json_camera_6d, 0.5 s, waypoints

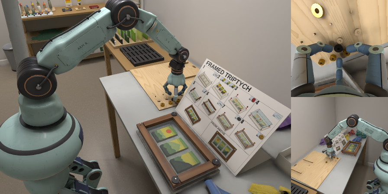R 159 -2 1102, 1 81 58, 82 33 -47, 38, tips 0 -27 132, 23 14 132, -23 13 133. Base. Camera 1478, -1 -81 -59
{"arm": {"position": [0.159, -0.002, 1.102], "rotation": [0.571, -0.482, 0.664, 0.821, 0.330, -0.466], "gripper": 0.038, "thumb": [0.000, -0.027, 0.132], "index": [0.023, 0.014, 0.132], "middle": [-0.023, 0.013, 0.133]}, "base": [0.000, 0.000, 0.000]}

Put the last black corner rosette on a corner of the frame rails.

{"arm": {"position": [0.160, 0.016, 1.114], "rotation": [0.578, -0.485, 0.656, 0.816, 0.339, -0.469], "gripper": 0.038, "thumb": [0.000, -0.027, 0.132], "index": [0.023, 0.013, 0.132], "middle": [-0.023, 0.013, 0.132]}, "base": [0.000, 0.000, 0.000]}
